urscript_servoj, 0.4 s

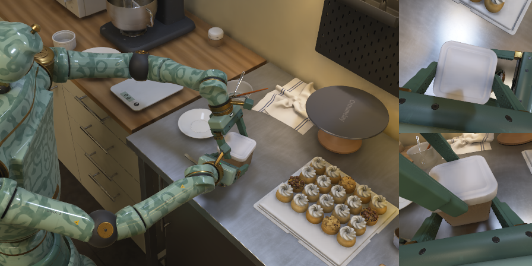R joints 68 0 -54 54 -116 45 -47, 666 127 42, 41 80 -44, 89 -45 0, 85. L joints 85 25 -63 70 -144 97 -17, 675 156 87, 36 -19 -91, -45 -89 0, 95. Torso joints 293. Camera 639 -1011 1195, -5 74 -68, 100 8 2
servoj([1.1818, -0.0071, -0.9384, 0.9498, -2.0325, 0.7836, -0.8218]) # right
rq_move(59) # right
servoj([1.4859, 0.4408, -1.0995, 1.2252, -2.5179, 1.7005, -0.3047]) # left
rq_move(34) # left
set_torso([0.293])

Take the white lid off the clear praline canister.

servoj([1.1804, -0.0058, -0.9376, 0.9517, -2.0313, 0.7830, -0.8237]) # right
rq_move(82) # right
servoj([1.5357, 0.4402, -1.1067, 1.2191, -2.5041, 1.7406, -0.3204]) # left
rq_move(57) # left
